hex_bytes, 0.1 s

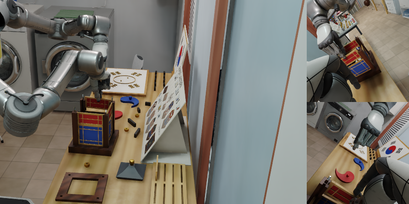R -189 653 1472, 3 99 10, 19 -10 98, 1, tips 17 38 134, 17 63 137, 7 49 68, -11 47 60. L -224 640 1673, 0 100 0, -9 0 100, 17, tips 15 -27 134, 16 -75 136, 7 -46 80, -11 -44 71. Base. Camera 842, 2 41 91, 100 -4 0

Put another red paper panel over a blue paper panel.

7147707BF81A7DF922ED37FF81180080080080080080081A8007E6826800800800800800800D56800800800800800800800800800800800800800800800
